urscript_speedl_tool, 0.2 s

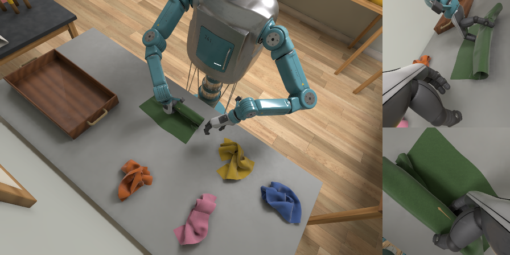R 35 946 656, 50 54 67, -33 84 -43, 31, tips 16 23 124, 21 68 125, 4 69 125. L 221 891 477, 0 100 0, 97 0 23, 50, tips 15 -14 124, 21 -79 125, 4 -79 125. Base. Camera 1792, 10 87 48, 99 -12 0

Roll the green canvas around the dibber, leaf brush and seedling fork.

speedl(in_tool([0.001, -0.023, 0.031, 0.49, 0.00, 0.00]), a=5) # right
rq_move(213) # right
set_thumb([0.000, 0.000, 0.000]) # right
set_index([0.000, 0.000, 0.000]) # right
set_middle([0.000, 0.000, 0.000]) # right
speedl(in_tool([0.000, 0.000, 0.000, 0.00, 0.00, 0.00]), a=5) # left
rq_move(122) # left
set_thumb([0.000, 0.000, 0.000]) # left
set_index([0.000, 0.000, 0.000]) # left
set_middle([0.000, 0.000, 0.000]) # left
set_base([0.000, 0.000, 0.00])
